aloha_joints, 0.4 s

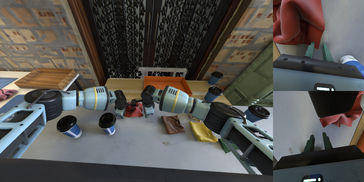R joints 85 15 -85 79 68 -84 -38, 501 -45 64, -1 0 -100, 98 21 -1, 28. L joints 94 23 -106 80 77 -65 -40, 512 123 14, 3 -1 -100, -98 20 -3, 27. Torso joints 461. Base. Head 3 45. Camera 161 4 630, 71 4 -71, 5 -100 0
[1.634, 0.400, -1.851, 1.391, 1.344, -1.128, -0.694, 0.25, 1.492, 0.254, -1.489, 1.376, 1.180, -1.471, -0.659, 0.25, 0.461, 0.000, 0.000, 0.000, 0.054, 0.786]

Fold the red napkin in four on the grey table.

[1.627, 0.397, -1.852, 1.382, 1.340, -1.121, -0.697, 0.25, 1.492, 0.254, -1.489, 1.374, 1.180, -1.471, -0.660, 0.25, 0.461, 0.000, 0.000, 0.000, 0.054, 0.786]
